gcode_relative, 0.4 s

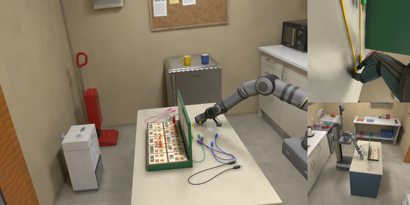R 470 -527 11, -9 -70 -71, 99 -12 0, 1, tips 13 29 104, 13 49 106, 6 37 58. Base. Camera 746 933 756, 0 -93 -37, -99 4 -9

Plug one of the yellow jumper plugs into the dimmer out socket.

G91 G1 X2.7 Y-0.2 Z63.4 A-1.9 B-5.0 C-2.4 S0.3
M100 (thumb) -0.7 -5.7 3.5
M100 (index) -0.9 7.2 3.9
M100 (middle) 0.0 0.1 -2.9
